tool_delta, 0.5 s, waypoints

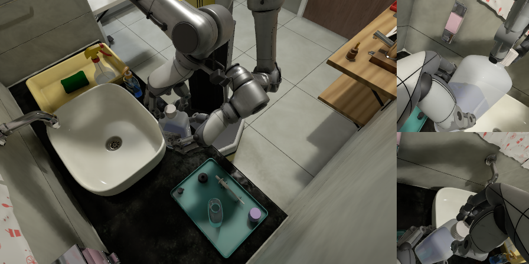R -92 486 367, 0 100 0, -98 1 -19, 35, tips 14 25 134, 26 76 135, 7 77 135, -11 44 71. L -87 592 364, -85 46 24, 27 0 96, 51, tips 13 -17 134, 25 -83 135, 6 -84 135, -11 -84 131. Base. Camera 856, -4 85 52, 100 4 0

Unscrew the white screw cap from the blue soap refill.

R501500501499500621501t500500500i500501500m500501499r500500500 L500500500500500500485t503459488i499523495m500511498r500505500 B500500500
